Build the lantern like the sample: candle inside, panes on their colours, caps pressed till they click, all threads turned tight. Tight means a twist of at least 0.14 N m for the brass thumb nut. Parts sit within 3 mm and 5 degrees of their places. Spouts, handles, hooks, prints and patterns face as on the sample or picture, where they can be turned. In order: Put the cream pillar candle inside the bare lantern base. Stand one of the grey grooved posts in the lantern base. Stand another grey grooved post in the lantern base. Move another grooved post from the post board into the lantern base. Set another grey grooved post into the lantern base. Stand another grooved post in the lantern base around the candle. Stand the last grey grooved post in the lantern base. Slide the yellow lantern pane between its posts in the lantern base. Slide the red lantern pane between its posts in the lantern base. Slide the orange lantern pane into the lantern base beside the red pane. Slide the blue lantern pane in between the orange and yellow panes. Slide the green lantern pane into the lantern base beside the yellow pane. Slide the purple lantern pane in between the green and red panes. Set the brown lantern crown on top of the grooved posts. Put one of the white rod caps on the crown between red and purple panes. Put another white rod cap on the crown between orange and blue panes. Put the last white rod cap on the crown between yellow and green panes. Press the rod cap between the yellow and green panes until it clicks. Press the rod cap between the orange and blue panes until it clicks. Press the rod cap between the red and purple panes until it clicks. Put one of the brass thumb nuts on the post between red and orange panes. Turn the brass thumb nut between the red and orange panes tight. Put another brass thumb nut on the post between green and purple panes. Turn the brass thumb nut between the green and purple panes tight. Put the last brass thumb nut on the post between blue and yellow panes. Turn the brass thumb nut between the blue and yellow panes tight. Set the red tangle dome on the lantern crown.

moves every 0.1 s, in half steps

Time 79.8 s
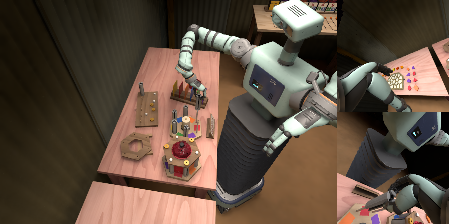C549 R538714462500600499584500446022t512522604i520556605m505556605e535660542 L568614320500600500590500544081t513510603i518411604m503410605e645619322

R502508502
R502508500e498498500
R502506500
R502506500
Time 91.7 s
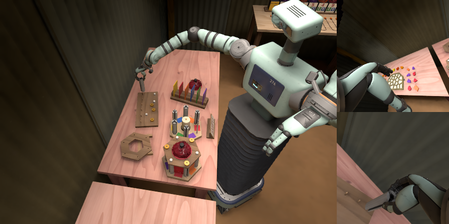C549 R447733527500600501401500511022t513521604i520556605m505555606e536661544 L568614320500600500590500544081t513510603i518411604m503410605e645619322

R550450428498462500500e522460523
R556458421498462500500e523468521
R560462418498462498500
R564466419498462498500
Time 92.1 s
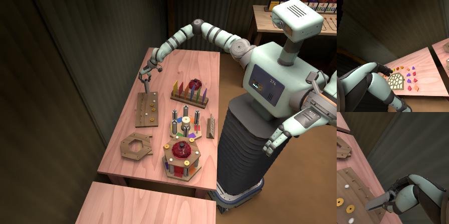C549 R456725513499600500401500487022t513521604i520556605m506555606e541654548 L568614320500600500590500544081t513510603i518411604m503410605e645618322

R569468417498462500500
R571470416498462500500
R573472418500462498500
R576474419500462498500
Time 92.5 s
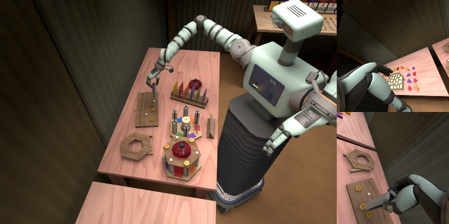C549 R473718493500600501410500457022t513521604i520556605m506555606e544650551 L568614320500600500590500544081t513510603i518411604m503410605e645618322

R578476421498462498500
R580478424498464498500
R582476424498464500500
R583476426498462500500
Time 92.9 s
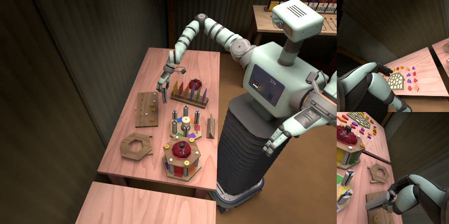C549 R487714478500600501423500436022t513521604i520556605m506555606e545648551 L568614320500600500590500544081t513510603i518411604m503410605e645618322

R585478429500462498500
R586478431500462498500
R588480433498462498500
R590482436498462498500e479504482
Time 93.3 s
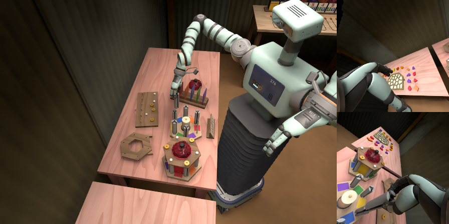C549 R507709461500600501446501416022t513521604i520556605m506555606e542648549 L568614320500600500590500544081t513510603i518411604m503410605e645618322

R589486440498462500500e476504477
R588490443498462500500
R585494447500462498500
R580502452500462498500
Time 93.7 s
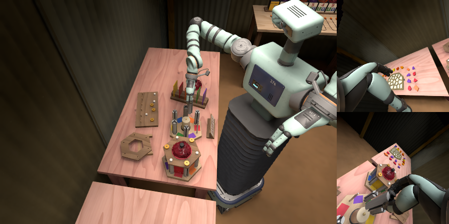C549 R526707448499600501472501404022t513521604i520556605m506555606e536650543 L569614320500600500590500544081t513510603i518411604m503410605e645619322

R566512462498464498500
R552522473498470500500
R531524488500480500500
R513520496
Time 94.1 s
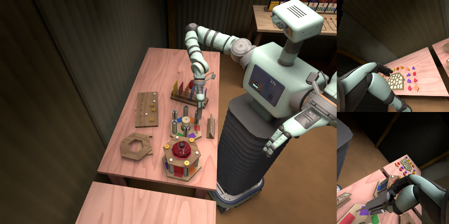C549 R537712442499600501494501400022t513521604i520556605m506555606e531656537 L568614320500600500590500544081t513510603i518411604m503410605e645619322

R504512501500496500500
hold
hold
hold
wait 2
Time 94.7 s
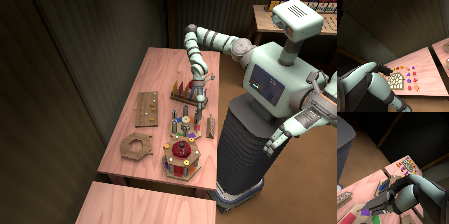C549 R537714442499600501496501400022t513521604i520556605m506555606e531657537 L568614320500600500590500544081t513510603i518411604m503410605e645619322

hold
R502498502
hold
R502496502
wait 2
R500500500498502500500
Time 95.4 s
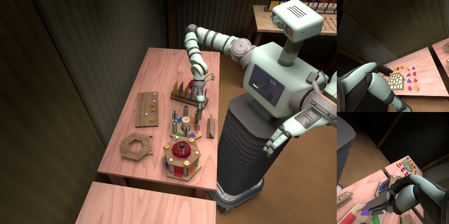C549 R537714442499600501496501400022t513521604i520556605m506555606e531657537 L568614320500600500590500544081t513510603i518411604m503410605e645619322

R498502500
R498500500498502502500
R500500502
R502502502
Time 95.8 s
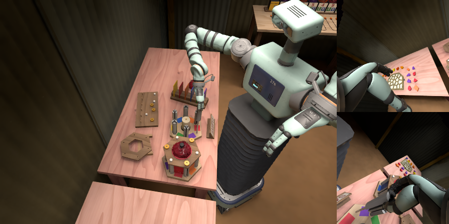C549 R536714442499600499495499400022t513521604i520556605m506555606e531657537 L568614320500600500590500544081t513510603i518411604m503410605e645619322

R502506500
R502508500
R502506502
R502506502
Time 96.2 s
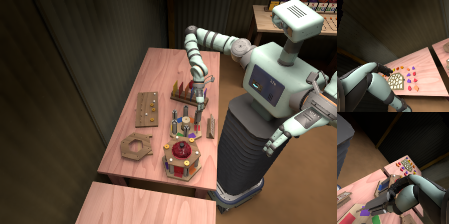C549 R536716442499600499495499400022t513521604i520556605m506555606e531659537 L568614320500600500590500544081t513510603i518411604m503410605e645619322

R502508500
Rt500517495m499489495
R502500502
hold
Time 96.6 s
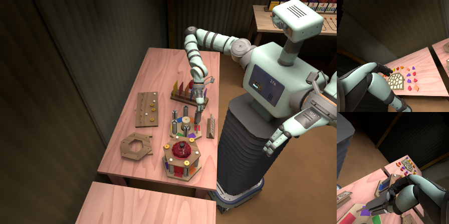C549 R536718442499600499494499400022t513521604i520556605m505555605e531660537 L568614320500600500590500544081t513510603i518411604m503410605e645619322

hold
hold
R504510501
R504528501
R502550500
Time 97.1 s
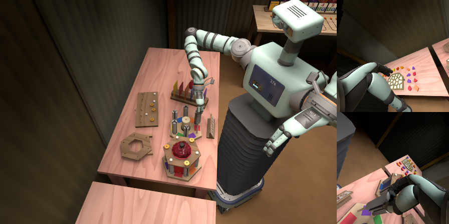C549 R537721442499600499494499400022t513521604i520556605m505555605e531662537 L569614320500600500590500544081t513510603i518411604m503410605e645619322

R502570500502500498500
R502586502
R502592502
R502578502
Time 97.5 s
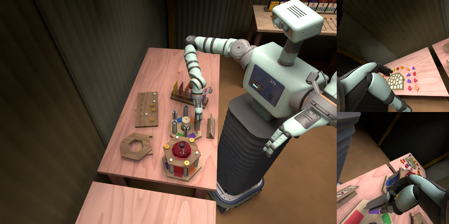C549 R536739442500600500494500400022t513521604i520556605m505555605e531675535 L568614320500600500590500544081t513510603i518411604m503410605e645619322

R504558503
R502536500500500502500
R502518500
R502506502
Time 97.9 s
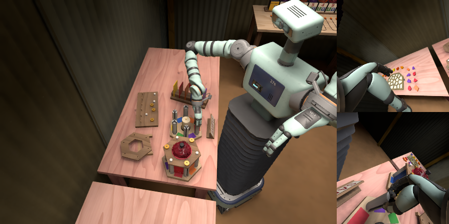C549 R537749441500600500495500400022t512521604i520556605m505555605e532681534 L569614320500600500590500544081t513510603i518411604m503410605e645619322

hold
hold
R502498500
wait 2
R502498502
Rt500515496i499494498m500492497
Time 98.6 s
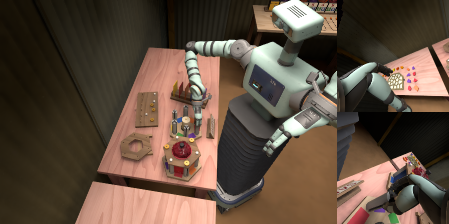C549 R537749441500600500495500400022t512520604i520556605m505555605e532681534 L569614320500600500590500544081t513510603i518411604m503410605e645619322

Rt500506499i500498500m500496499
Rt500499500i500501500m500501500
Rt500499500i500501500
Rt500499500i500502500m500502500
Rt500498500i500502500m500502500
Rt500496500i500505500m500505500
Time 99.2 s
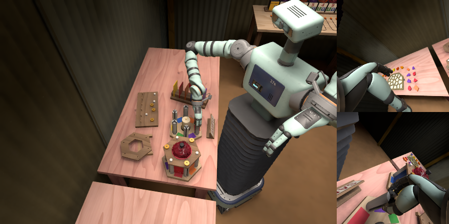C549 R537749442500600500494500400027t512518605i521558605m505558605e532681534 L568614320500600500590500544081t513510603i518411604m503410605e645619322

Rt500492500i500507500m500509500
Rt501495500m500507500
Rt501498500m501504500
hold
Ri499501500
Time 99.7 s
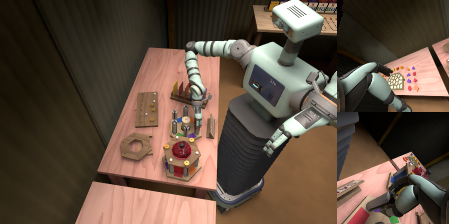C549 R537749442500600500495500400040t513513605i520565605m506565605e532681534 L568614320500600500590500544081t513510603i518411604m503410605e645619322

hold
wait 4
R502488502
R502474502
R502458500
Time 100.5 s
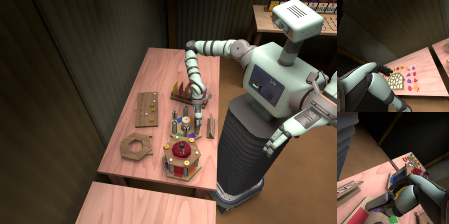C549 R537747442499600500495500400040t513513605i520565605m506565605e532680534 L568614320500600500590500544081t513510603i518411604m503410605e645619322

R500444502t500502500i500498500m500498500
R494442511500504500500t500508500i500493500m500492500
R487446524500510500500t500506500i500494500m500494500
R473456548500518502500t500506499i500497500m500497499
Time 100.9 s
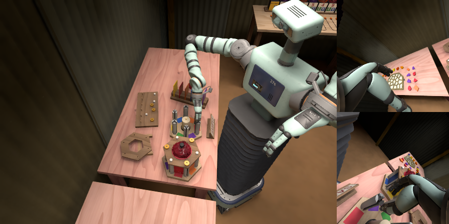C549 R535736443499600500492500400032t513517605i520561605m506561605e532671538 L568614320500600500590500544081t513510603i518411604m503410605e645619322

R458464573499524504500t500502500i500498500m500497500
R453474587499528504500t500504500i500495500m500495500
R452482591501532504500
R454488591501534504500t500501500i500499500m500499500
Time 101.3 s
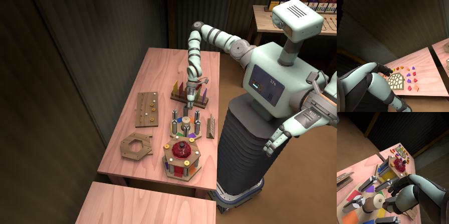C549 R525729461496600500470499405021t513522604i520556605m506556605e543657550 L569614320500600500590500544081t513510603i518411604m503410605e645619322

R459492590501534504500t500508498i500496499m500496499
R464494585503536505500t499500500i500499500m500499500
R469494580503536505500t500506499i500496499m500497499
R473496576503536505500t500498501i500501501m500501501
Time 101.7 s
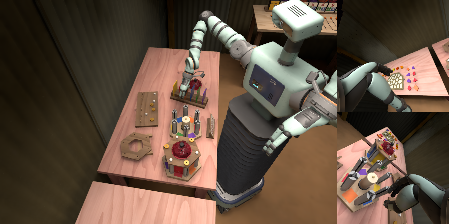C549 R516728480494600503446499416016t513525604i520554605m506553605e554645557 L568614320500600500590500544081t513510603i518411604m503410605e645619322

R476498575503536505500i500501500m500501500
R478498571503536505500
R483500568503536505500m500501500
R486500564505536505500
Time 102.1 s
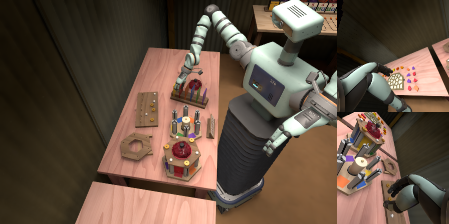C549 R511729496492599506425498434018t513524605i520555605m506554605e560638558 L568614320500600500590500544081t513510603i518411604m503410605e645619322

R486500561505536505500
R487502557504536503500
R490504555504536503500
R492504553506536503500
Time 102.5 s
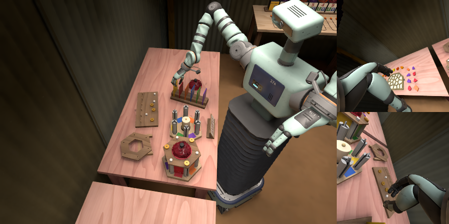C549 R508730509492599512410498456018t513524605i520555605m506555605e563635558 L568614320500600500590500544081t513510603i518411604m503410605e645619322

R495506550506536503500
R495508548506536503500
R496508544506534501500
R496510540506534501500
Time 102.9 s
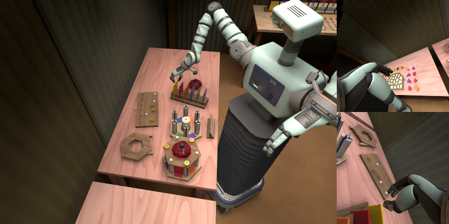C549 R506732520494598517402498482018t513524605i520555605m506555605e563636558 L568614320500600500590500544081t513510603i518411604m503410605e645619322

R497512538506536501500
R495512536506536501500
R496514534506536501500
R499518528504536501500
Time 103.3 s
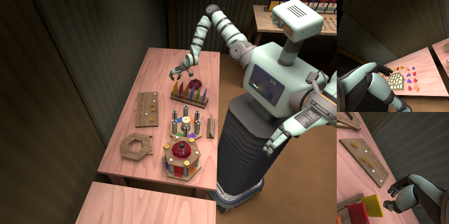C549 R505735527499598521400497506018t513524605i520555605m506555605e560640558 L568614320500600500590500544081t513510603i518411604m503410605e645619322

R499520524506536501500
R501524518506534499500
R499528514504532499500
R500524508504524501500
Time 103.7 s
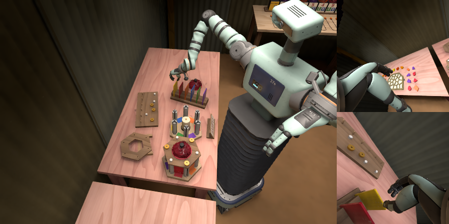C549 R505741533506597524406497534018t513524605i520555605m506555605e556647558 L568614320500600500590500544081t513510603i518411604m503410605e645619322

R502520502502514500500
R502510500502506500500
hold
R502496498500500500500
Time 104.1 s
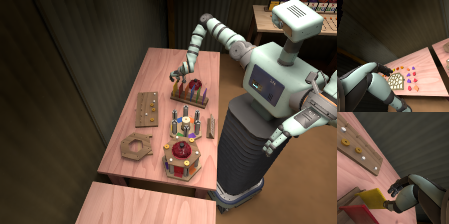C549 R505745533507596525409496541018t513524605i520555605m506555605e554651558 L568614320500600500590500544081t513510603i518411604m503410605e645619322

hold
R502498500
R502504502
R502510500
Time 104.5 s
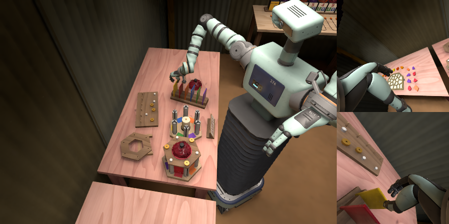C549 R505746533507597525409496541018t513524605i520555605m506555605e553652558 L568614320500600500590500544081t513510603i518411604m503410605e645619322

R502518500
R502526500t500502500i500499500m500498500
R502524500t500505500i500496500m500495500e487514493
R502518500t500505500e489510494
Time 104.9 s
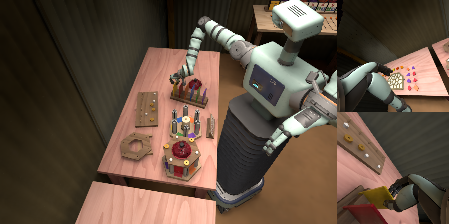C549 R505751533508596525409497541015t513526605i520554605m506553605e551656557 L568614320500600500590500544081t513510603i518411604m503410605e645619322

R502508500t500505500i500496500m500495500e494506497
Rt500505500i500496500m500495500e500504500
Rt500505500i500496500m500495500
Rt500505500i500496500m500495500
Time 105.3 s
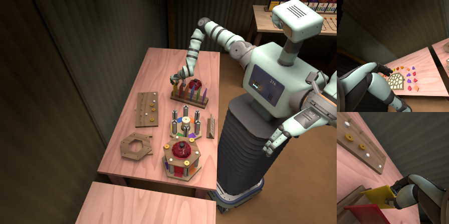C549 R505752533507596525409496541003t513531605i520548605m506547606e551657557 L568614320500600500590500544081t513510603i518411604m503410605e645619322

Rt499500500i500496500m500499500
Rt500500499i500495500
Rt500502499i500497500m500498499
Rt501509498i500499499m499496498
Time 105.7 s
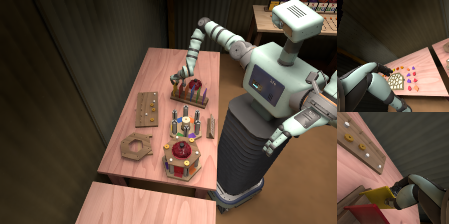C549 R505752533507597525409496541002t513530605i520545606m506546606e551656557 L568614320500600500590500544081t513510603i518411604m503410605e645619322

Rt501514496i499498498m499494497
R502486500t501516495i499496498m499493497
R502474500
R502450498t501513495i499494498
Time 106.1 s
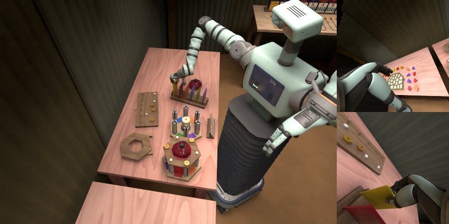C549 R505750533507597525409496540000t513533605i520546605m505546606e552655557 L568614320500600500590500544081t513510603i518411604m503410605e645619322

R502424498
R502404498
R504396499500498500500
R503392494500496500500
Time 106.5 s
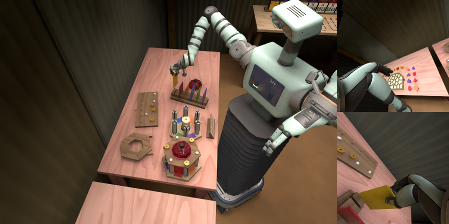C549 R505728533507597525408496539000t513533605i520546605m505546606e559641558 L568614320500600500590500544081t513510603i518411604m503410605e645619322

R501392492500494500500
R502404488500494500500
R501420482500496500500
R500446467500496500500
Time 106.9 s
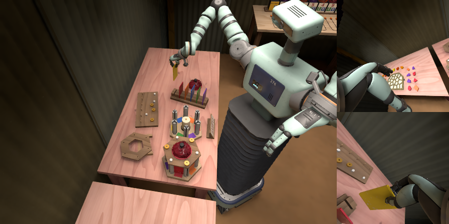C549 R505710530506597525407496536000t513533605i520546605m505546606e568630558 L569614320500600500590500544081t513510603i518411604m503410605e645619322

R499472453500496500500
R499486433500494500500
R498490414500494500500
R496490402500492500500
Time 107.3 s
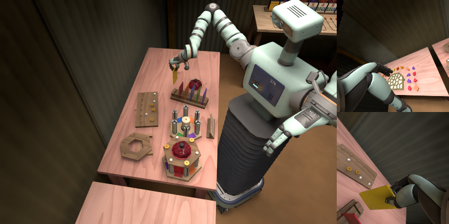C549 R504706513504597526405496532000t513533605i520546605m505546606e560636557 L568614320500600500590500544081t513510603i518411604m503410605e645619322

R497490396500490500500
R500490394500490500500e413566457
R500492394500490502500e414558441
R500494394502490502500e416550429
